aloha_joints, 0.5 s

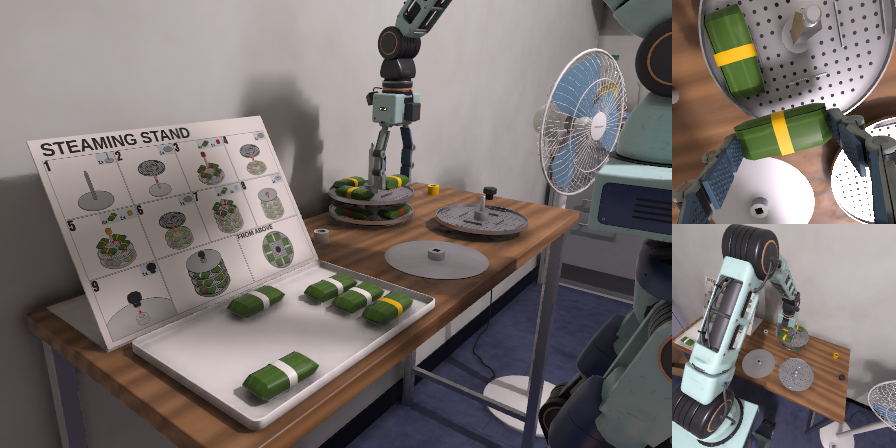R joints 8 38 -2 100 3 42 -6, 530 -86 121, 0 1 -100, -11 -99 -1, 89. Torso joints 403. Base. Camera 11 917 379, 53 -79 -31, -83 -56 1
[0.142, 0.667, -0.043, 1.750, 0.051, 0.727, -0.102, 0.64, 0.403, 0.000, 0.000, 0.000]

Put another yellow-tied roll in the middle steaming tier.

[0.211, 0.730, -0.043, 1.681, 0.046, 0.730, -0.178, 0.61, 0.403, 0.000, 0.000, 0.000]
